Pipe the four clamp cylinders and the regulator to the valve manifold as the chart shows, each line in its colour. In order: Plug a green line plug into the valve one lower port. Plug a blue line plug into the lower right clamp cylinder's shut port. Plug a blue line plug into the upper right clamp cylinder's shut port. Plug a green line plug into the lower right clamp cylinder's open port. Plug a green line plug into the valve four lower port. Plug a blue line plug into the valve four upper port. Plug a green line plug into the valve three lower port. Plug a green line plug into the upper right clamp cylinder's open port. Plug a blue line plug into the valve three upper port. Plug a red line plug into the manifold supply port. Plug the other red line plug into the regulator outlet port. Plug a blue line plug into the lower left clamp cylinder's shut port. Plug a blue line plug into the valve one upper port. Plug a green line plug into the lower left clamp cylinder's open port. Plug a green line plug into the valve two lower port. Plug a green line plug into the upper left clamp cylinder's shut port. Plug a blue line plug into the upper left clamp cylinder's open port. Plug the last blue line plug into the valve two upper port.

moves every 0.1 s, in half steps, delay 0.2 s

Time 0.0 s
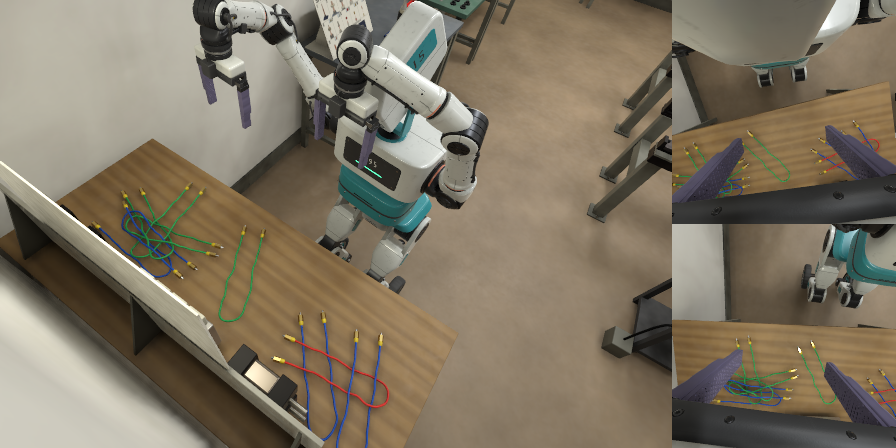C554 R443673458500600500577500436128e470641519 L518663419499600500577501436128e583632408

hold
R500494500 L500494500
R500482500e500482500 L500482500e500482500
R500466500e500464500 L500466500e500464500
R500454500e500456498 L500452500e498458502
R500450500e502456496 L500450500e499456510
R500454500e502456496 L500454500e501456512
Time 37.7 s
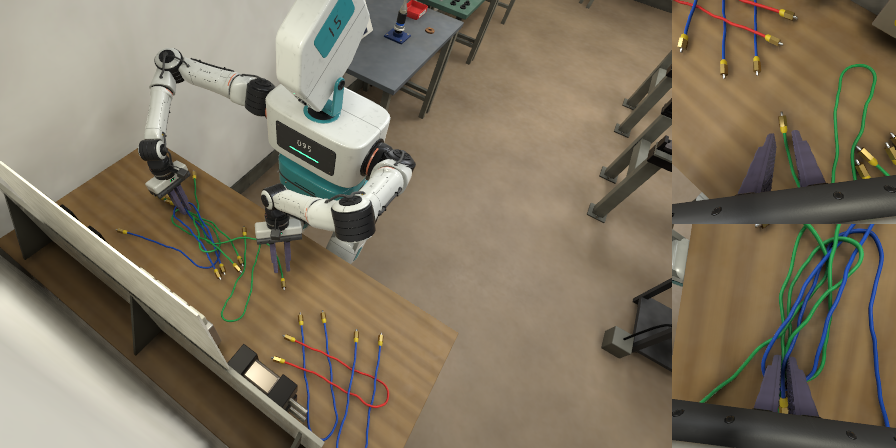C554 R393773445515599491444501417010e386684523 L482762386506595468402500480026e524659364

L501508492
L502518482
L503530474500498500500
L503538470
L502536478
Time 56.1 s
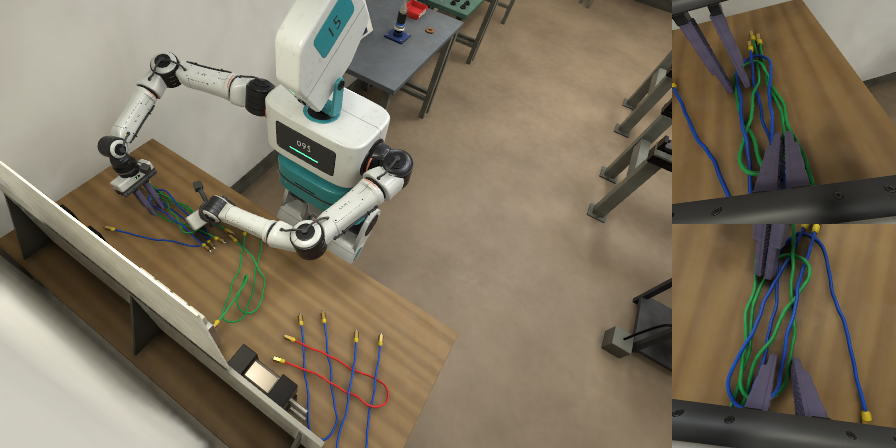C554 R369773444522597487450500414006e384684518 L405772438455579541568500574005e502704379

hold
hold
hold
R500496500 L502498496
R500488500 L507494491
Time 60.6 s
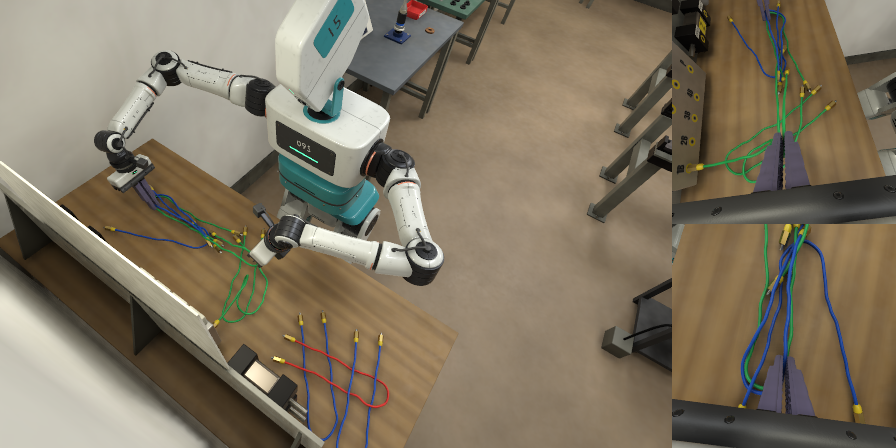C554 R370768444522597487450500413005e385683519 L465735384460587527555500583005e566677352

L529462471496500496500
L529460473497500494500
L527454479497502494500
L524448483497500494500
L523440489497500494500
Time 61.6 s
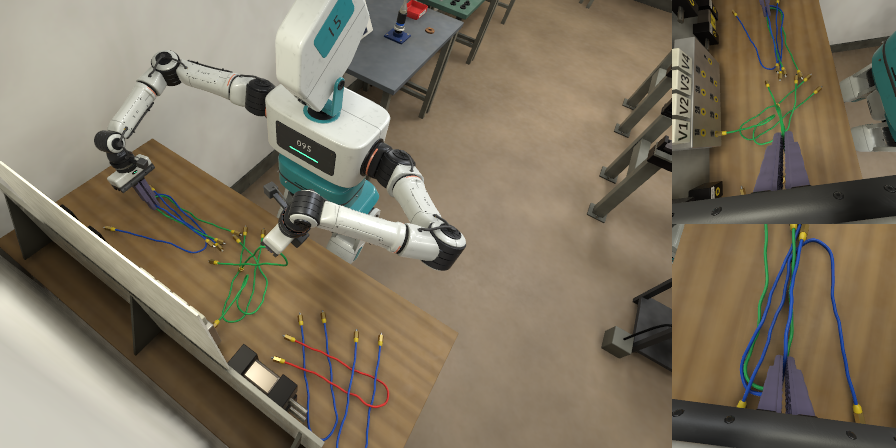C554 R369768444522597487450500414005e385683519 L479705375469593521556500583005e572663355

L503436525497500494500
L498438532497500494500
L496438538496500496500
L495440540496500496500
L495444540496500496500
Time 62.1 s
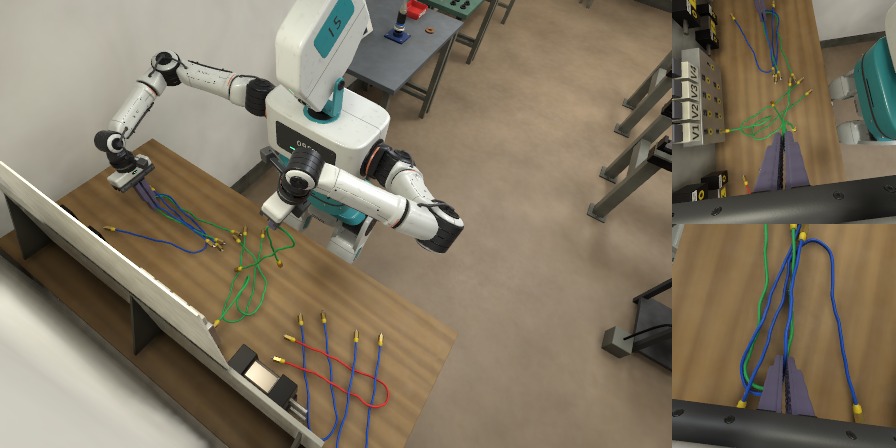C554 R369768444522597487450500414005e385683519 L480689382474595518555500583005e567654358

L493450543498500496500
L492460553e475460525
L491472559498500498500
L489480563
L489484561
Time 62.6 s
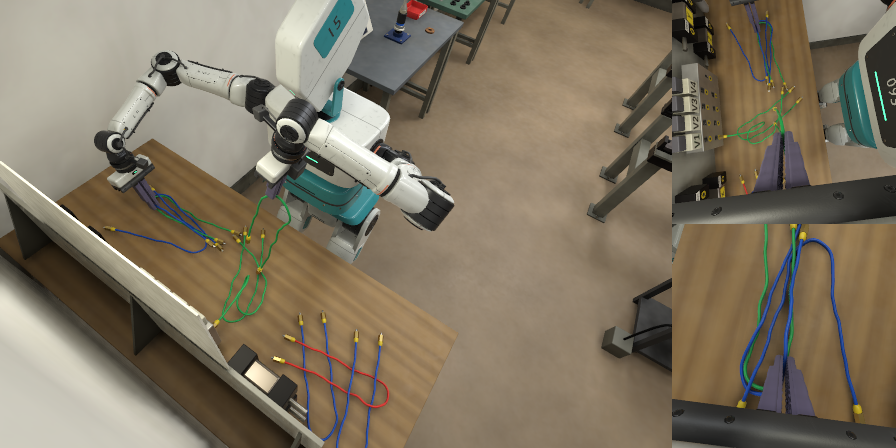C554 R369768444522597487450500414005e385683519 L478676395477596515555500583005e559643364

L491490545
L495494528
L499496512
L500498504500500498500
hold
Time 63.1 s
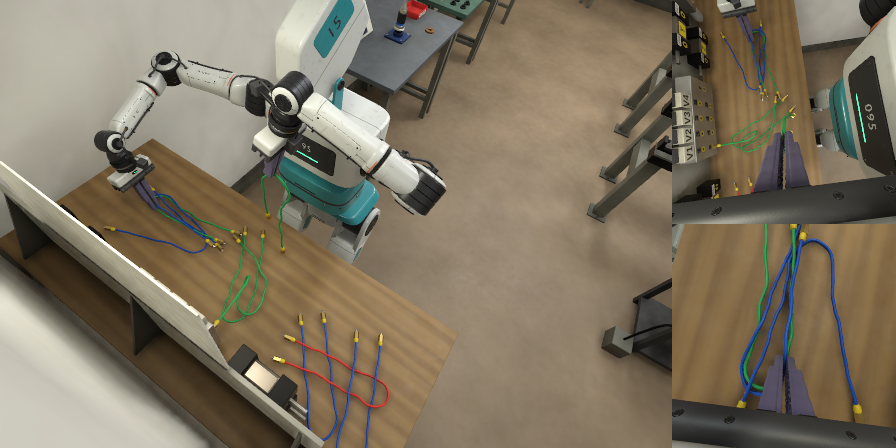C554 R369768444522597487450500414005e385683519 L476673407478596515556500583005e554637369

hold
hold
hold
hold
hold
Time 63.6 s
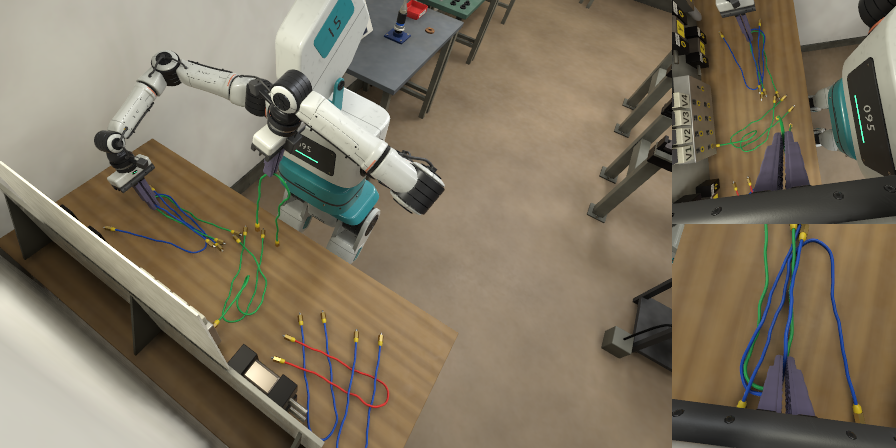C554 R369768444522597487450500414005e385683519 L476673407479597515555499583005e553637369

hold
hold
hold
hold
hold
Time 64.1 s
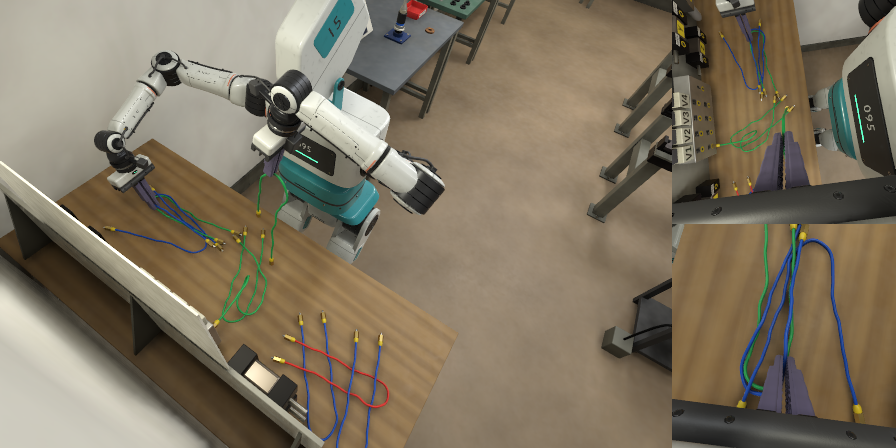C554 R369768444522597487450500414005e385683519 L476673407479597515555499583005e553637369

hold
hold
hold
hold
hold
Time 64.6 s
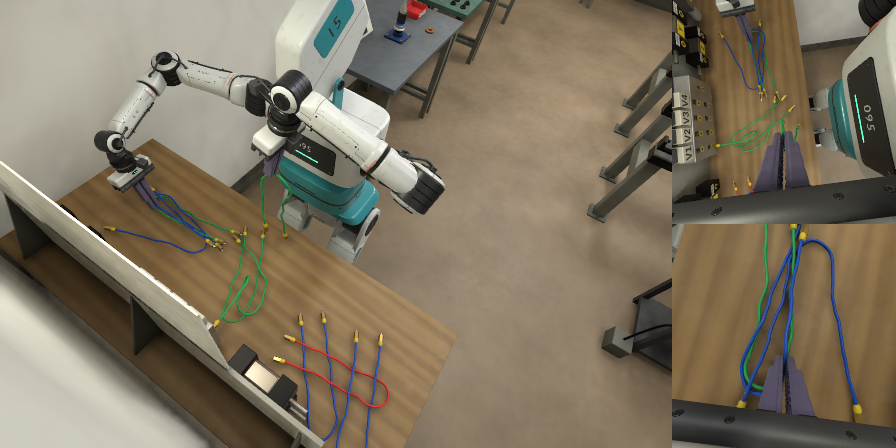C554 R369768444522597487450500414005e385683519 L476673407479597515555499583005e553637369

hold
hold
hold
hold
L500500500
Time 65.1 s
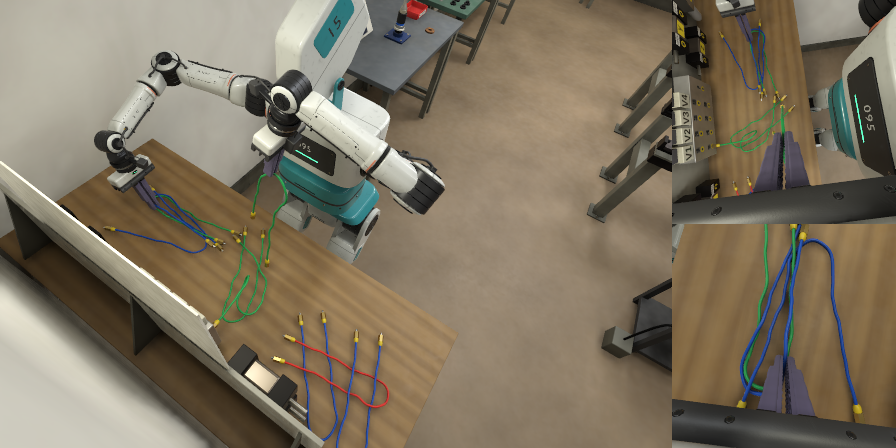C554 R369768444522597487450500414005e385683519 L476673407479597515555499583005e553637369

hold
hold
hold
hold
hold
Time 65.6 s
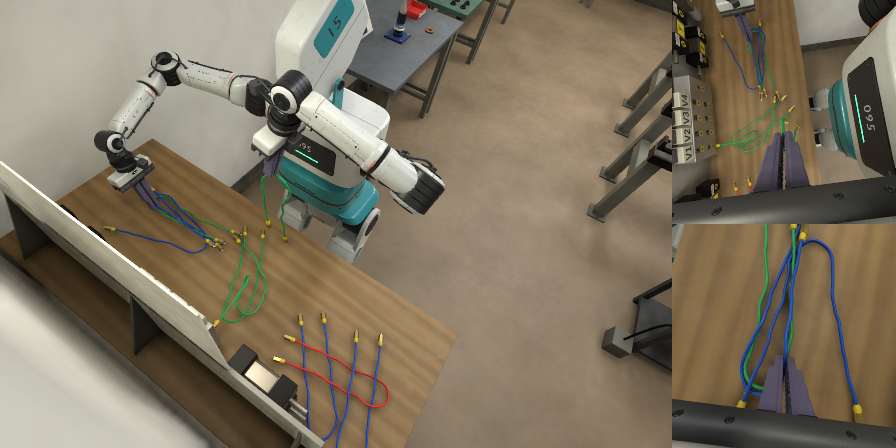C554 R369768444522597487450500414005e385683519 L476673407479597515555499583005e553637369

hold
hold
hold
hold
hold
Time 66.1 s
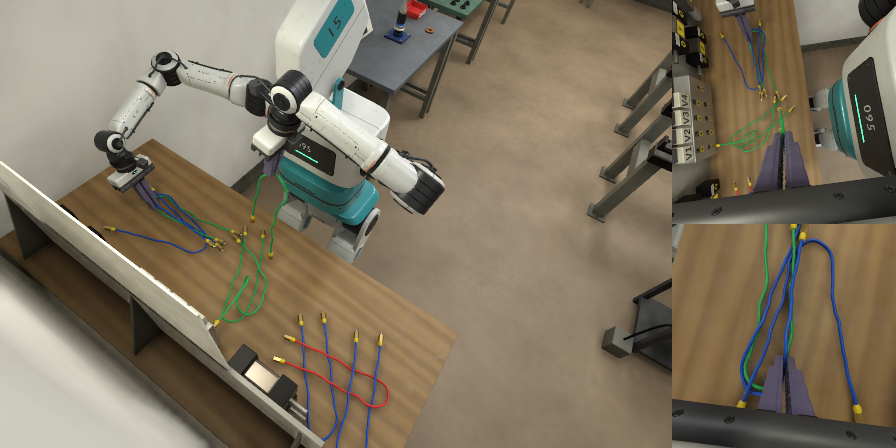C554 R369768444522597487450500414005e385683519 L476673407479597515555499583005e553637369

hold
hold
hold
hold
hold
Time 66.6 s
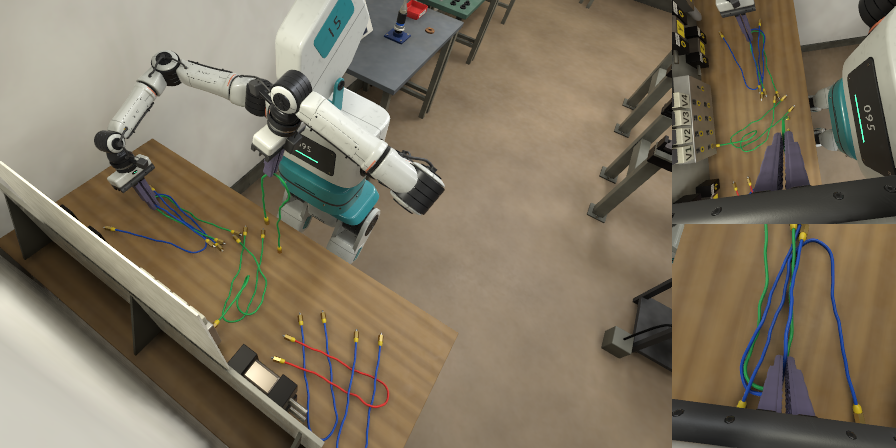C554 R369768444522597487450500414005e385683519 L476673407479597515555499583005e553637369

hold
hold
hold
hold
hold
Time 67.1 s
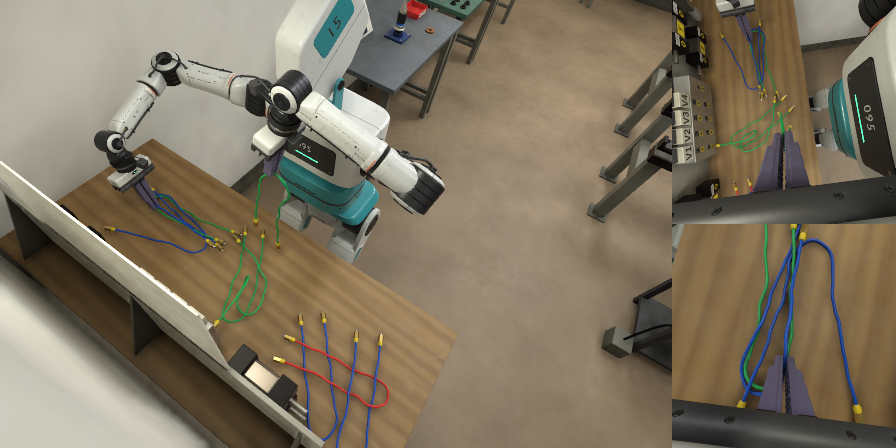C554 R369768444522597487450500414005e385683519 L476673407479597515555499583005e553637369

R500504500 L504510498500500502500
R500508500 L511526495
R500514500e499496494 L521546488502500502500
R500518500 L528562485504500502500
R500514500 L536570482504500504500
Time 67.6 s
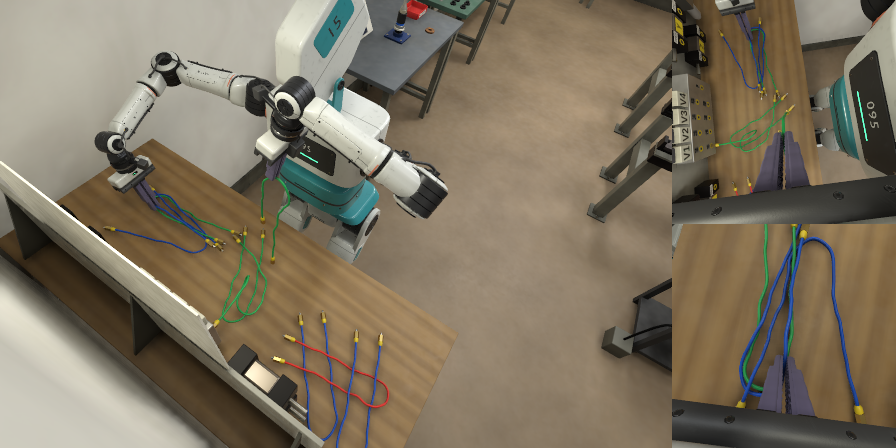C554 R369770444522597487450500414005e385683518 L478678406478596515555500583005e557640366

R500510500500500500519 L541572478
L545568477504502504500e565546481
L547566473504502504500
L550564469504500504500
L552562470504500502500
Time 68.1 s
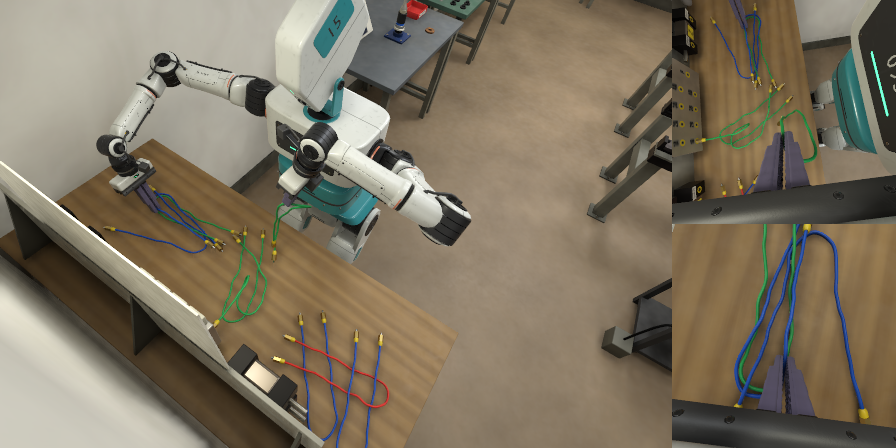C554 R369772444522597487450500414005e384683517 L489698400473595518556500583005e574653360

L552562470504500502500
L550562469502500504500
R502494500 L550564469502500504500
R500486500 L550564471502500502500
R500470500 L552564472502500502500
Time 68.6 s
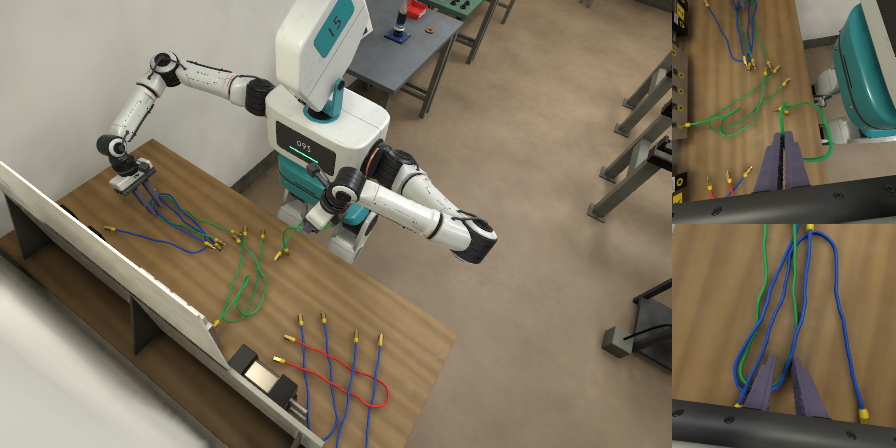C554 R369771444522597487450500414024e384683518 L503715391469593521556500583005e596671362

R500456500 L550564469502500502500
R500442500 L550564469504500502500
R502432498500504500500 L550564469502500502500
R513428493500518498500 L550564469502500504500
R521430488500534498500 L550564469
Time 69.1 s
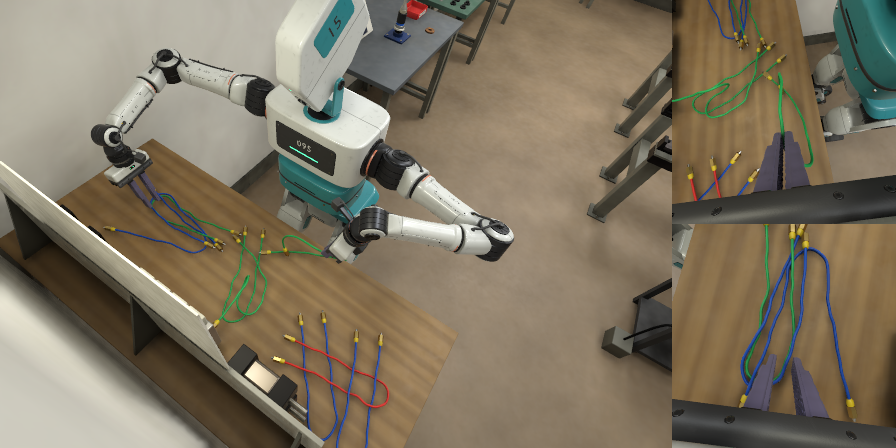C554 R370758444522597486449500414024e386682521 L517734383466591523556499583005e614683374

R532436482498552498500 L550564469502498502500
R541442476496566496500 L548564467502498502500
R545446477496572496500 L546564467502500504500
R545446477496572498500 L546564469502500504500
R543446477496574498500e503502510 L541560473e513510524
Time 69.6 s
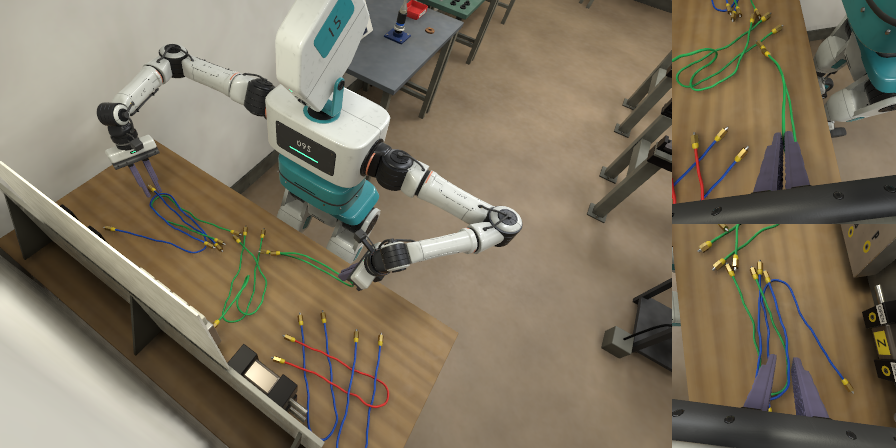C554 R379741439514596475413500451024e389682528 L531752375462589525556500583005e625687387

R543446477494574497500e504492504 L537554476500500500500
R543448479494574497500e499482492 L529546479500500500500
R543448479494574499500e494468479 L522542484
R540450480496570500500e490460467 L517540488
R536452484496566500500 L515536490
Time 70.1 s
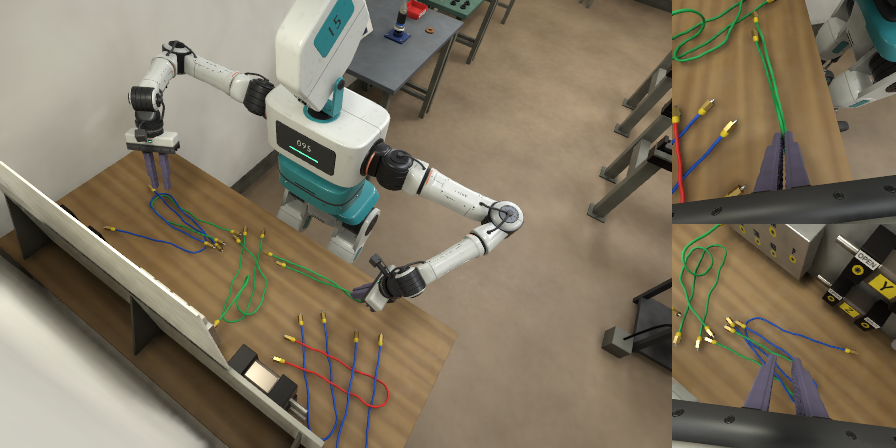C554 R391726433493594467402499519024e389679528 L540766368461588526556500583005e627688391

R527466489496550500500 L513528493
R517478492498532500500 L510520497500500498521
R509488495500516498500 L508514501
L500502500500500500500
hold
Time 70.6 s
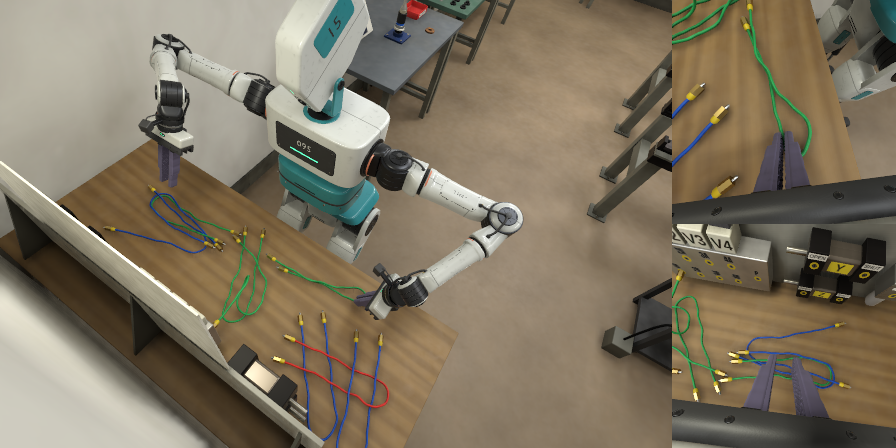C554 R397717430480593471417500556024e387670520 L543772366461588526556500583005e627688390

hold
hold
hold
L500492500
L500482500
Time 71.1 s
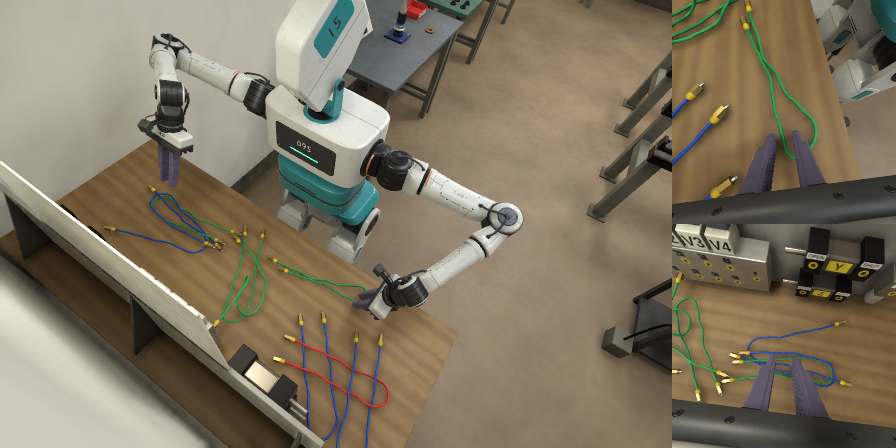C554 R397717430480594471417500556024e387670520 L543772367461588526556500583026e627688391

L500468500
L498452500
L496438498500498500500
L493430493500494500500
L480430478500480498500
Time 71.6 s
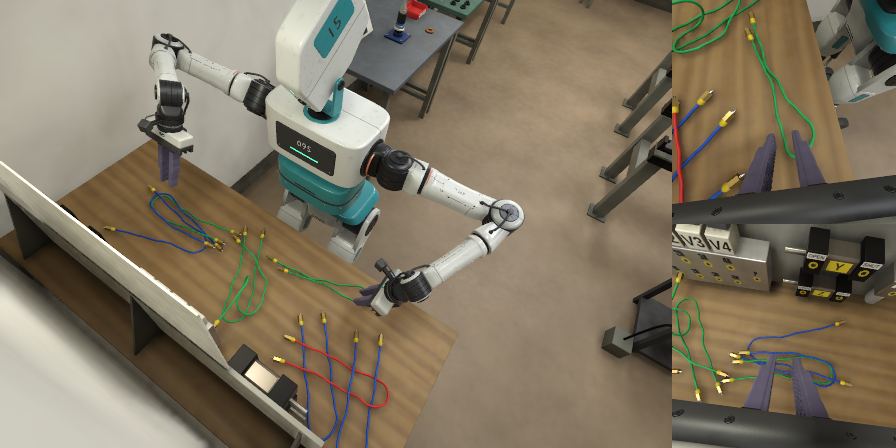C554 R397717430480594471417500556024e387670520 L543763366461589526556500583026e628688392

L466434460500466498500
L450440444500450498500
L443446435498438496500
L445446437499432494500
L450446446498430496500
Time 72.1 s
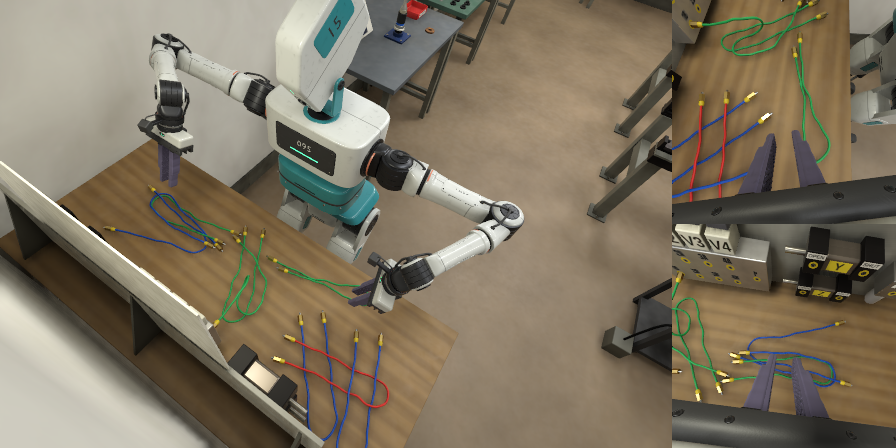C554 R397717430480594471417500556024e387670520 L534745356457590512527500596026e626688390

L459448457498428496500
L469448470500428496500
L480446484502428496500
L487446494502430496500e464474464
L494450503502432496500e462466465
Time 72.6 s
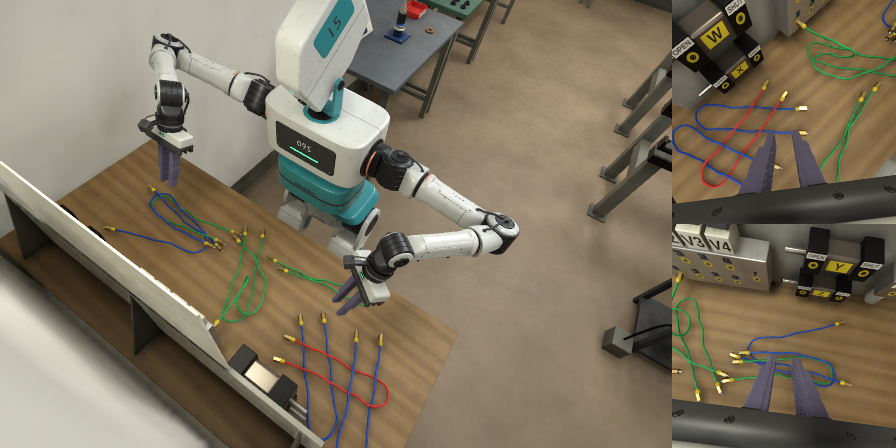C554 R397717430480594471417500556024e387670520 L522728344465592483455500589026e616684376

L499454510502438496500
L503466510502454498500
L503478508502470498500
L502492504502484498500
L500498502
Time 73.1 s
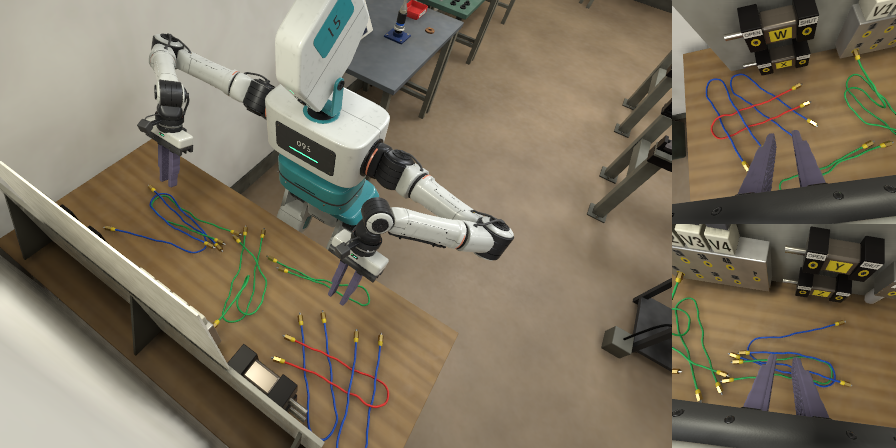C554 R397717430480594471417500556024e387670520 L522718346479593470418500557026e608677369

hold
hold
R490508499500506500500
R478518498500514500500
R458532495500526500500
R440546493500538500500
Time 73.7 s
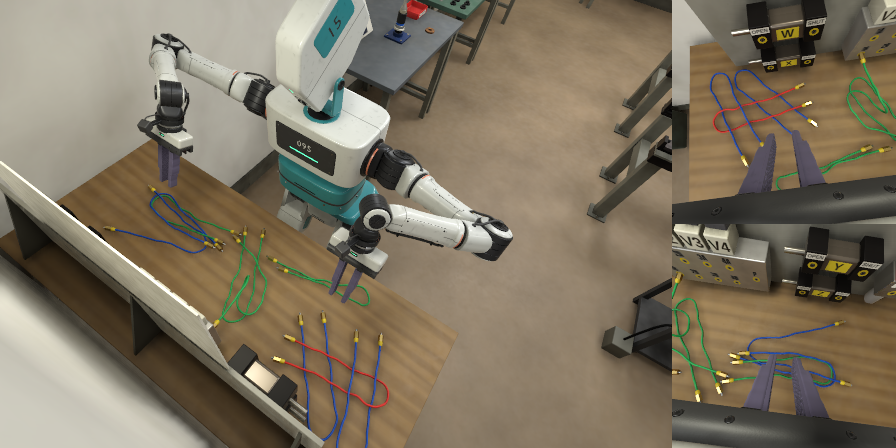C554 R396719430479594471419500558024e387670519 L522717346480593470417500556026e607677368

R424558491502548500500
R415564490502554498500
R413568490500556498500
R412570492500556500500e491502459
R412568492500556500500e491498453
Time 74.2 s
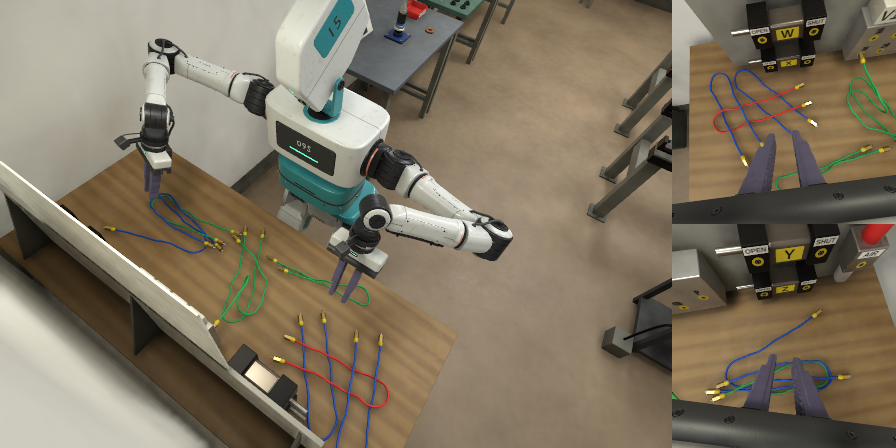C554 R379731428472594482445500583024e385671514 L522717346480593470417500556026e607677368

R415566490500556500500
R417568488500554500500
R421566487498550500500
R435558487498540500500
R451548484498528502500
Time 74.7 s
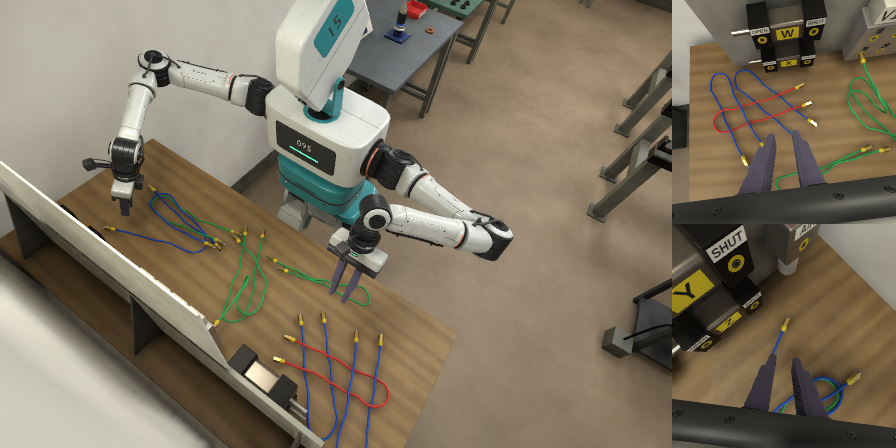C554 R356751425468595499495499600024e383673500 L522717346480593470417500556026e607676368

R469532486498516502500
R483518490
R493508493500502502500
hold
R500500500500500500500
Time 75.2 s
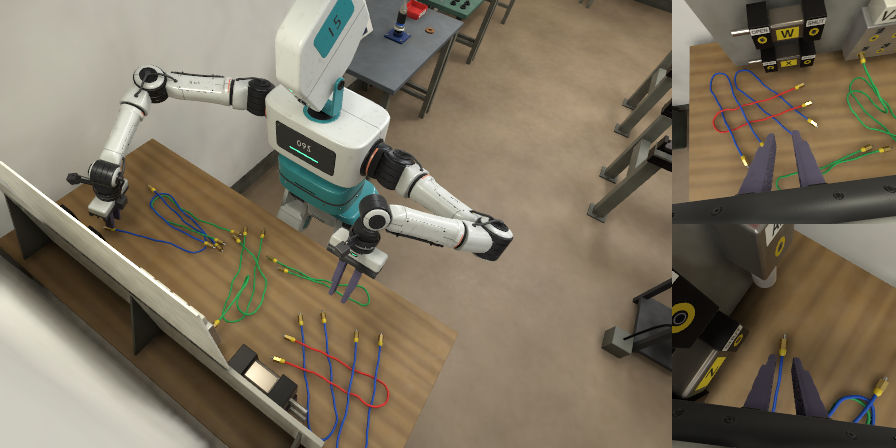C554 R344762422469595506519500598024e382677488 L522717346480593470417500556026e607676368

R500498500
hold
hold
hold
R494510501
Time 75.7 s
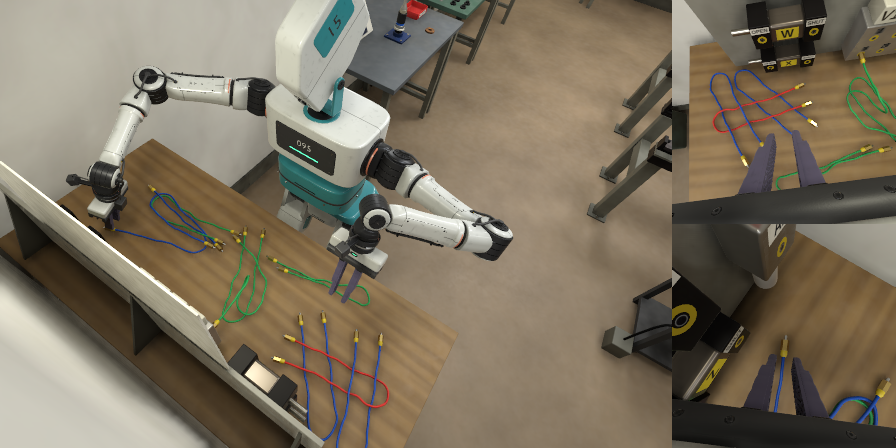C554 R344762422469595506519500598024e382677488 L522717346480593470417500556026e607676368

R484520502500498500500
R475530505500496502500
R471536505
R479536504500498500500
R490530501500498500500
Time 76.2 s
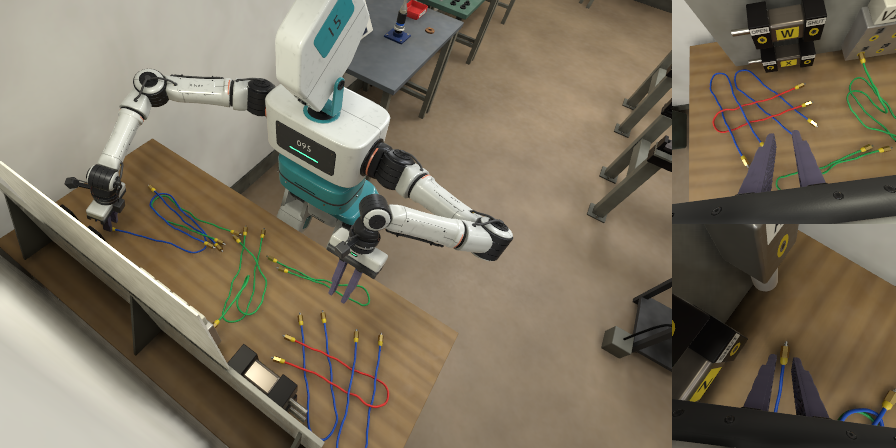C554 R339768423468595506517500598024e382680487 L522717346480593470417500556026e607676368

R498522500
R500514500
hold
hold
R500500500500500500476
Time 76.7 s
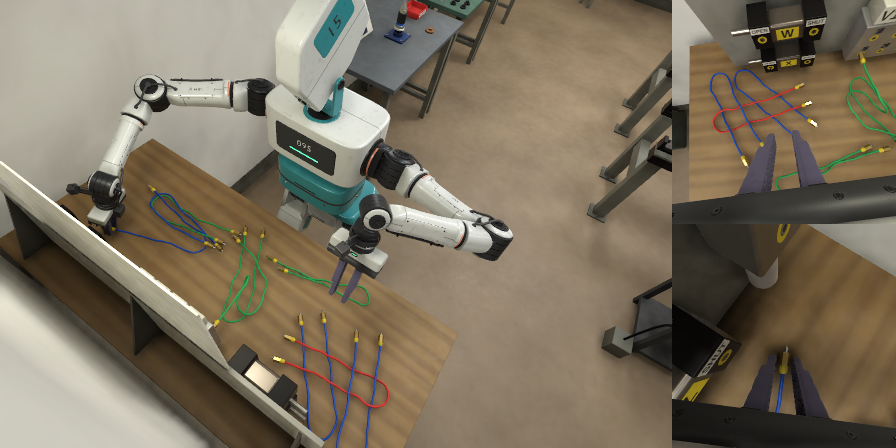C554 R337774423468595506517500599024e382683485 L522717346480593470417500556026e607676368

hold
hold
hold
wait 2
R500490502e502488504
R502478502
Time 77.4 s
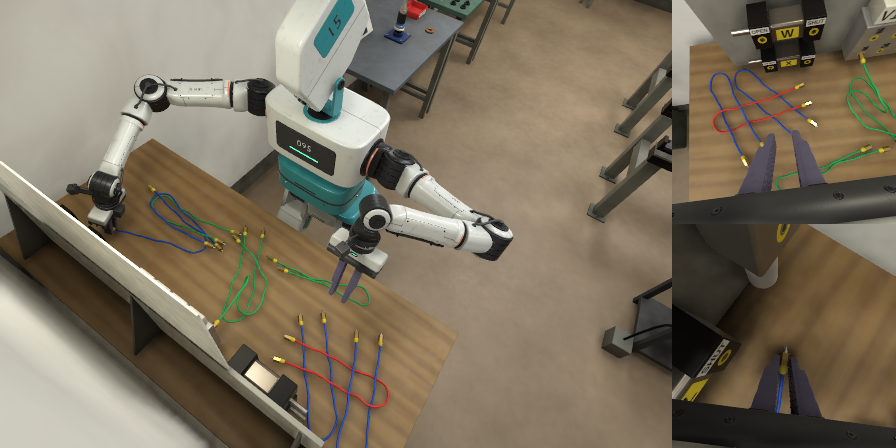C554 R337774423468595506517500599015e382683485 L522717346480593470417500556026e607676368

R502462502
R504450504500498500500
R506442505500492500500
R506444505500484500500
R508456501500468500500
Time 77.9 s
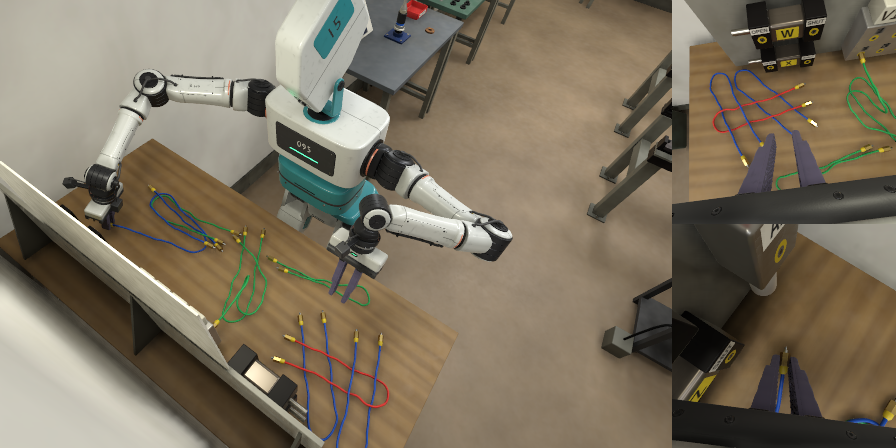C554 R338764424468595505515500599015e382678490 L522717346480593470417500556026e607677368

R510472499500454498500
R512488499500444498500
R514496498500438500500
R516500498500434500500e503502545
R516502498500432500500
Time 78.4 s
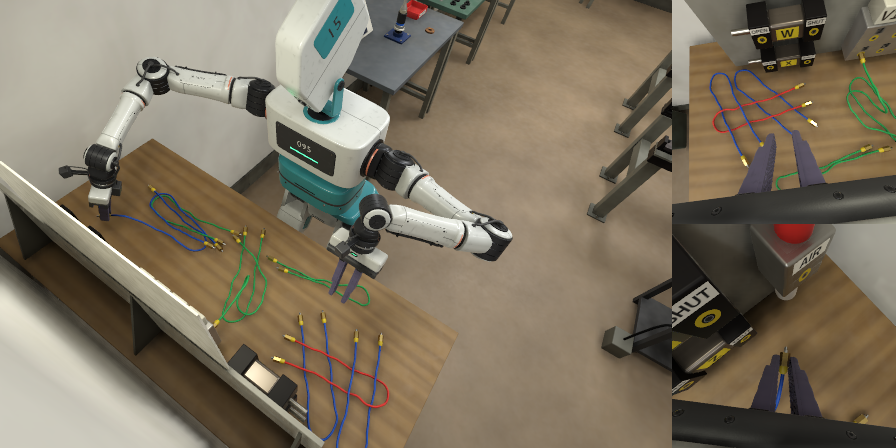C554 R341756424469595492475500597015e382677501 L522717346480593470417500556026e607677368

R515504496500436498500
R515508496500442498500
R507512491500454500500
R501516488500466500500
R496514483500480500500
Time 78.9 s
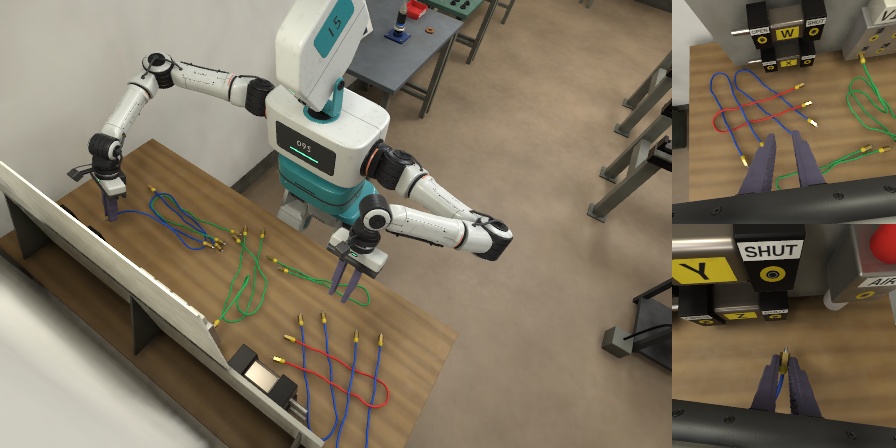C554 R345757423479595476425500567015e383679509 L522717346480593470417500556026e607677368

R492512483500492500500
R491508487500498500500
R493502491
hold
hold
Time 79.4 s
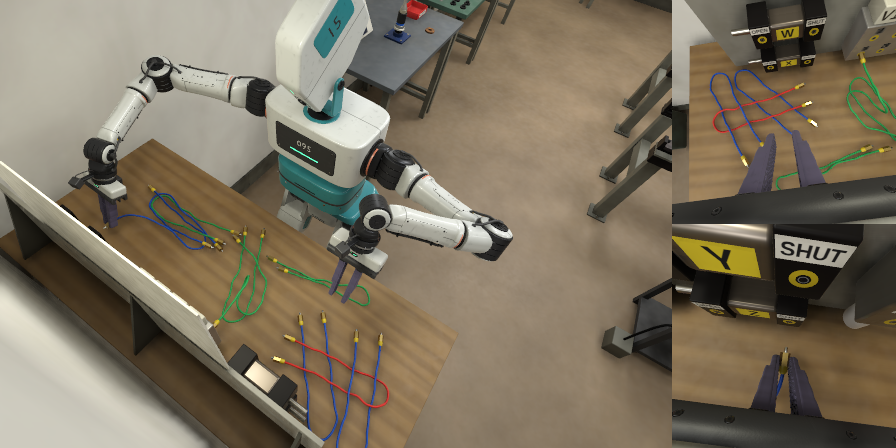C554 R343760419482595474417500556015e382680505 L522717346480593470417500556026e607677368

hold
hold
R495500493
R490502483500498500500
R485502474
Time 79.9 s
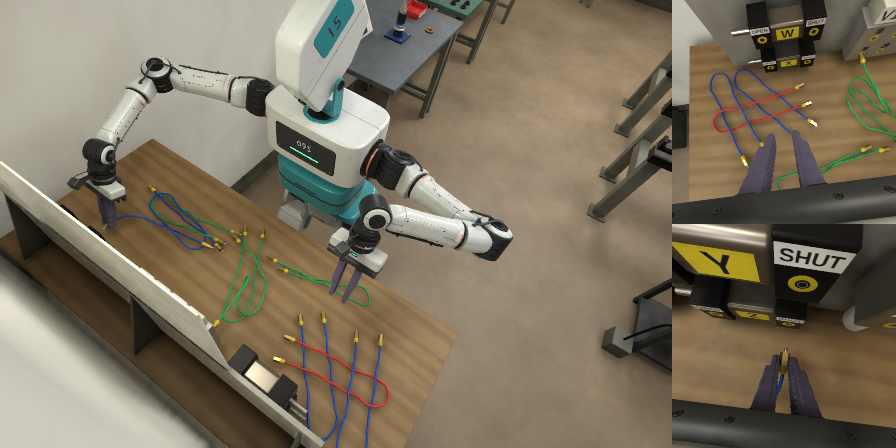C554 R343760419482595474417500556015e382680505 L522717346480593470417500556026e607677368

R479502469502498500500
R481500472
R485498476
R486496480
R486498480
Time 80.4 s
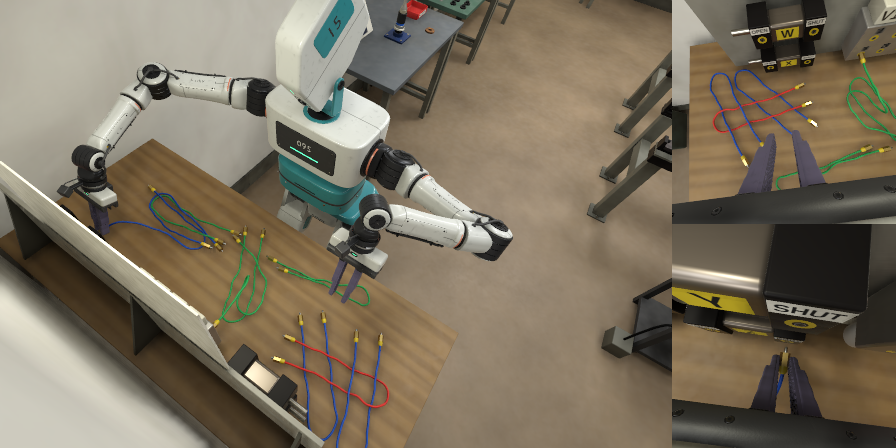C554 R339761411483595474417500555015e381680494 L522717346480593470417500556026e607677368

R486496480
R486496480
R486496482
hold
R495498493e501490506
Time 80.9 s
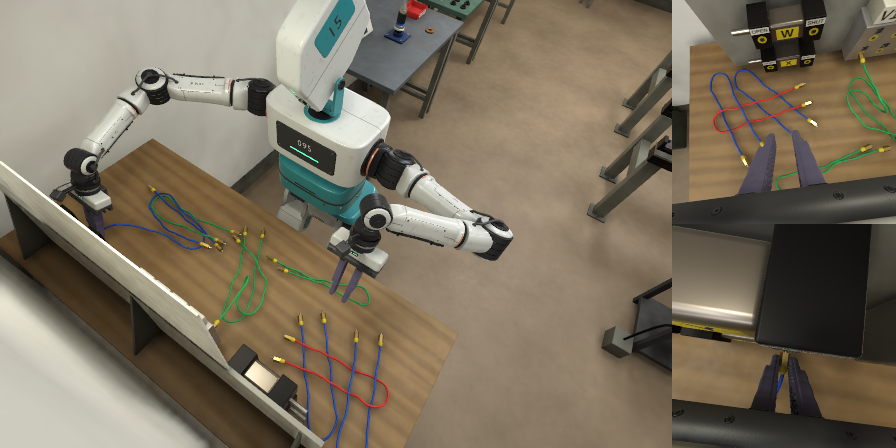C554 R337760409484596476417500555015e382680490 L522717347480593470417500556026e607677368

R500500500e500492516
R500500500
R500500500
hold
hold
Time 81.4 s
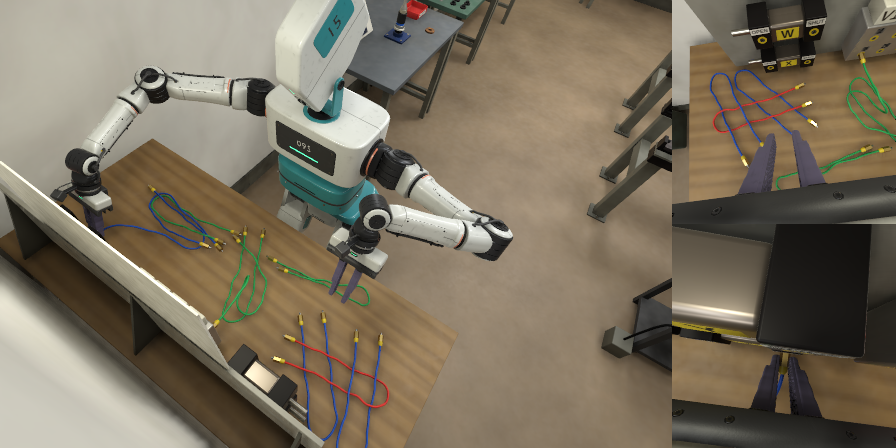C554 R337761409483595475417500555015e382680491 L522717346480593470417500556026e607676368

hold
hold
R500500502
hold
hold
R500500502500500500511
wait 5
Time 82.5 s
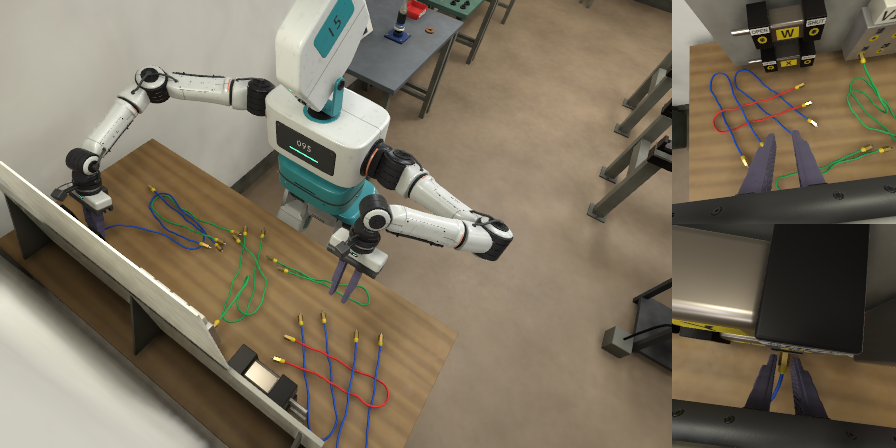C554 R337761409483595474417500555026e382680492 L522717346480593470417500556026e607676368

R502496502
R507490509
R514482520
R522470533
R534464536500494500500
R547464533500482500500
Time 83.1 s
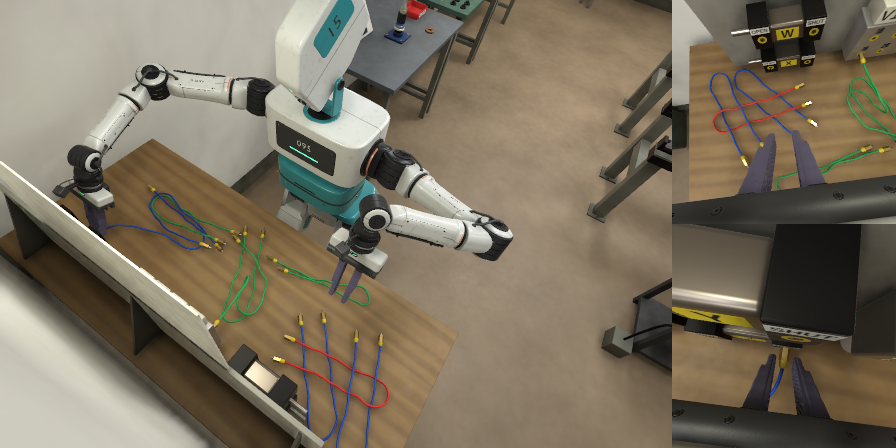C554 R338758412483595474417500555026e382679495 L522717346480593470417500556026e607676368

R560472523500468498500
R571482510500452498500
R581492497500440498500
R586498490500432498500
R588500488500430500500e500496498
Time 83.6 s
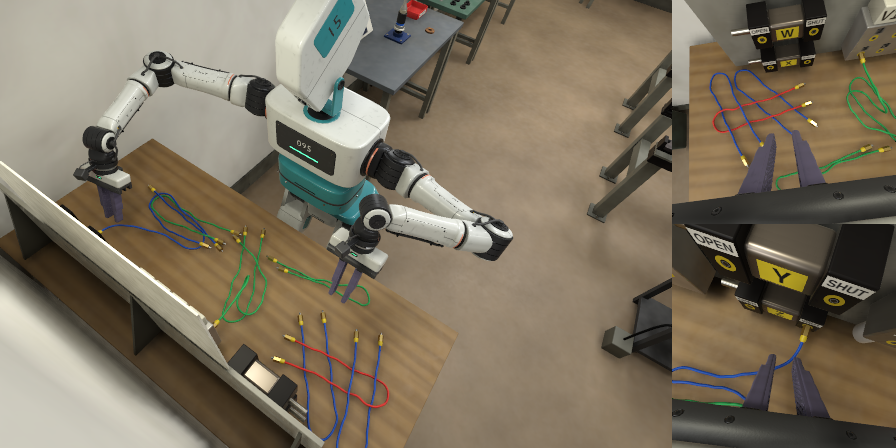C554 R355750419491595470404500529026e383678511 L522717346480593470417500556026e607676368

R590500488500428500500
R590502488500428498500
R588506490502428498500
R587510492500428498500
R587516492500430498500
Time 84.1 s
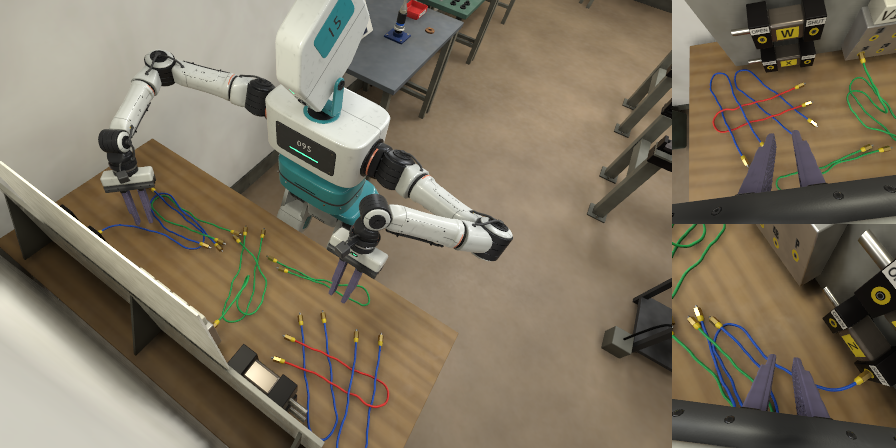C554 R379750416511595471407500462026e383678508 L522717346480593470417500556026e607677368

R585524494500430500500
R583530493500432500500e496502451
R571532494500440498500e497500451
R555534496500452498500e499504458
R536530498500468498500
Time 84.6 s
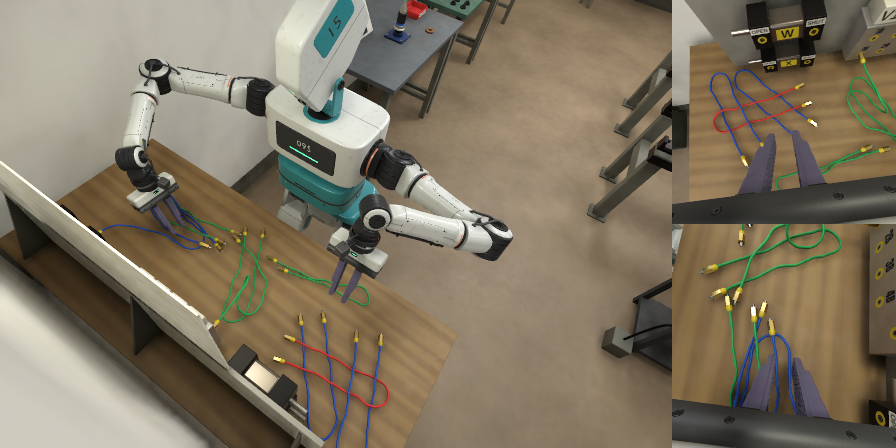C554 R401755414526595483446500416026e382679499 L522717346480593470417500556026e607676368

R520522498498484500500
R508512499498494500500
R502504500500498500500
hold
hold
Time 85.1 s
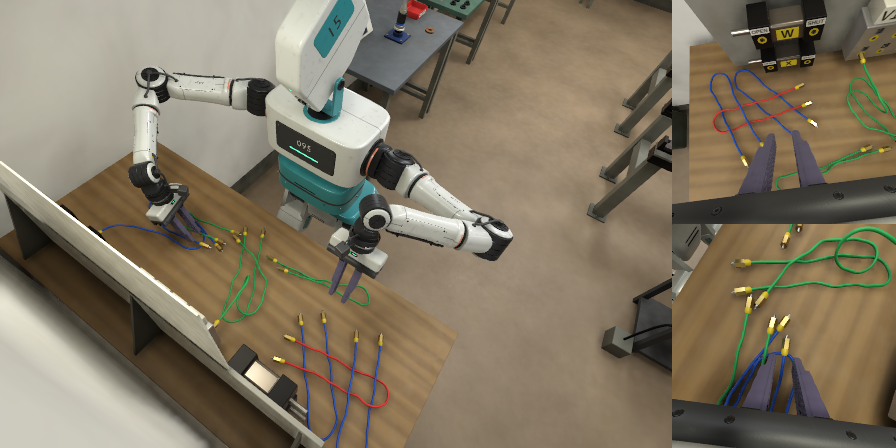C554 R410762413530595490470500405026e382680492 L522717346480593470417500556026e607676368

hold
R510508497500500502496
R523516493502502504500
R536526488503502506500
R542532485503502506500
